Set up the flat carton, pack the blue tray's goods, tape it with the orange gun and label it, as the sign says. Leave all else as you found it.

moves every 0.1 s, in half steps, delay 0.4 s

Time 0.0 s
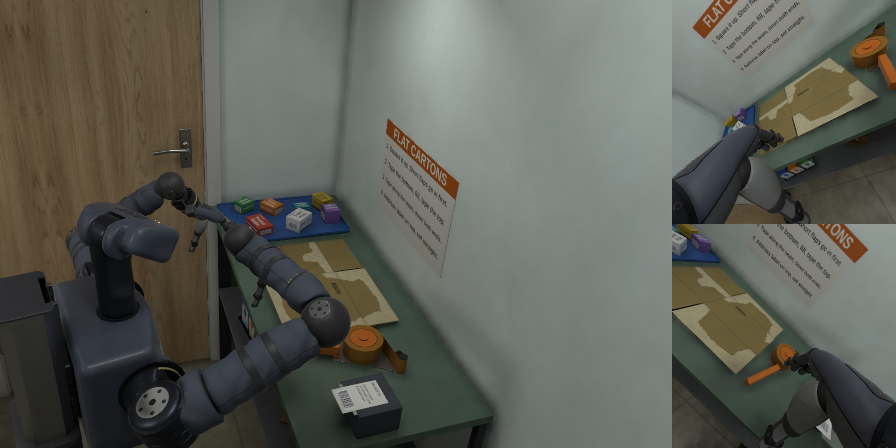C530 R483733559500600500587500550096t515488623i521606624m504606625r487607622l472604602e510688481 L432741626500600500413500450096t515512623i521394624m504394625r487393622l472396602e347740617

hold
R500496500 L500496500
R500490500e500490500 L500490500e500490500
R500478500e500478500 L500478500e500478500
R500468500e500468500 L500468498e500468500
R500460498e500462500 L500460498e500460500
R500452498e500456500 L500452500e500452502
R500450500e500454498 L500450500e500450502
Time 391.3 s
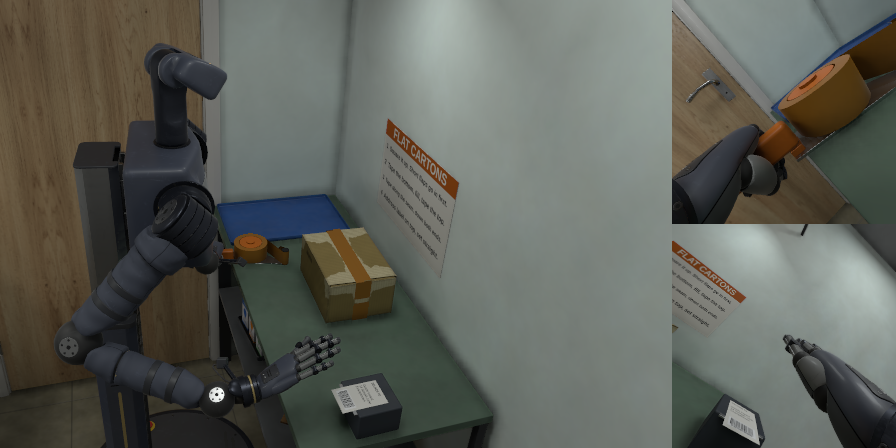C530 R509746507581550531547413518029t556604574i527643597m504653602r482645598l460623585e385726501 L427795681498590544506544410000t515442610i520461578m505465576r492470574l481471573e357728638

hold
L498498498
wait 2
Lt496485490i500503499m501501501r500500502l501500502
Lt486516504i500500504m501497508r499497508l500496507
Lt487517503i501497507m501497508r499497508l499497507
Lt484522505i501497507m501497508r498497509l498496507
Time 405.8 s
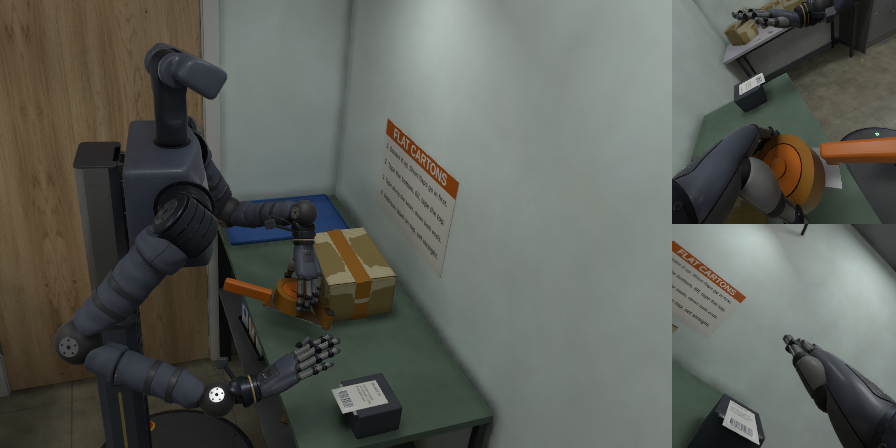C530 R509746507581550531547413518029t556604574i527643597m504653602r482645598l460623585e385726501 L493759597478598502460489591096t514514622i521391622m504393625r488398622l472398604e439738665

L595522463498496488500
L597528475497498486500
L599532485497498486500
L593538494495498487500
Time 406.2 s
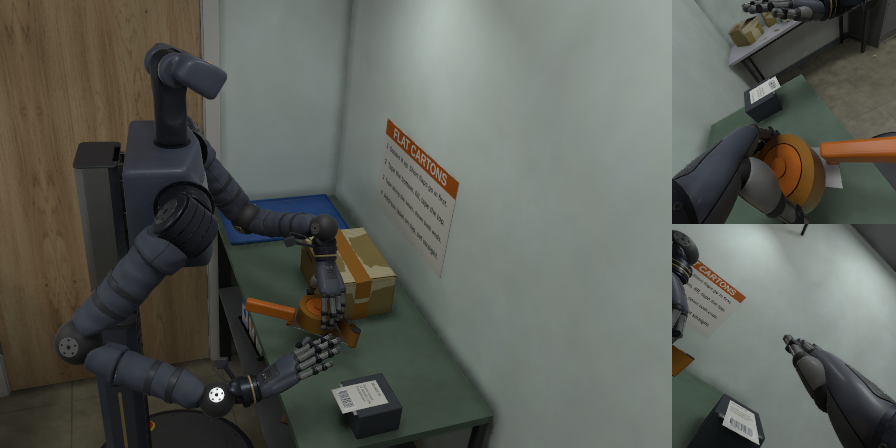C530 R509746507581550531547413518029t556604574i527643597m504653602r482645598l460623585e385726501 L511761582483599503459490591096t514514622i521391622m504394625r487399622l472398604e455734654

L559544501496498491500
L521550504
L501542504
L496526503
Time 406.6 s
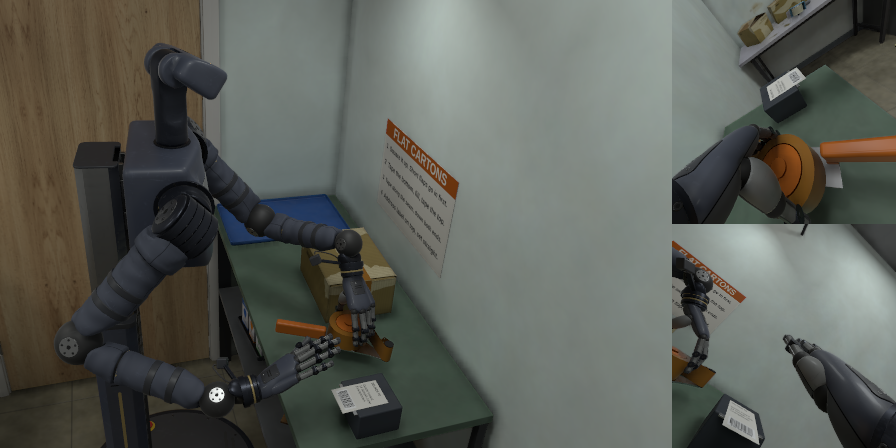C530 R509746507581550531547413518029t556604574i527643597m504653602r482645598l460623585e385726501 L532767575491600502457495590096t515514622i522391622m504394625r488399622l472398604e465729644

L500510500
hold
hold
hold
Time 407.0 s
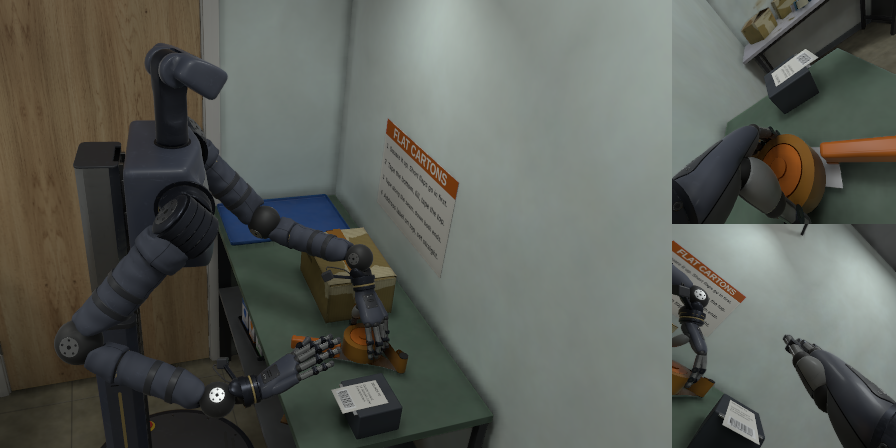C530 R509746507581550531547413518029t556604574i527643597m504653602r482645598l460623585e385726501 L539778575495600500456497590096t515514622i522391622m504394625r488399622l472398604e467728639

L500498500500500500500
Lt499470505
hold
hold
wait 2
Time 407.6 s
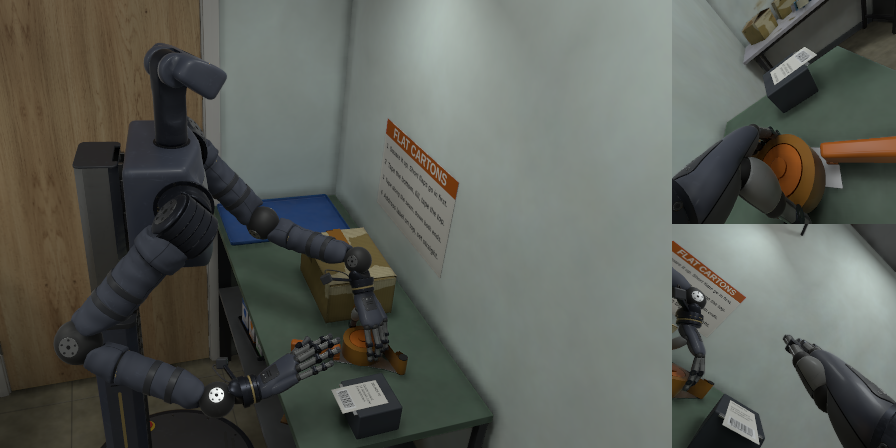C530 R508746507581550531547413518029t556604574i527643597m504653602r482645598l460623585e385726501 L539778575496600500456498590096t515514622i522391622m504394625r488399622l472398604e466729639

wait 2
L500500500t499480505i499513504m500508501r501503500
Lt500494501i500504501m500502500r500501500
Lt501500500i500499500m500499500r500499500l500499500
Lt501500500i500498499m500497499r500498500l500498499
Lt500502499i500496498m500496498r500496500l500497498
Lt500503499i500496497m500495497r500494499l500495497
Lt499511494i499489492m500490493r500487494l500490493
Lt497509494i499491493m500492495r500490494
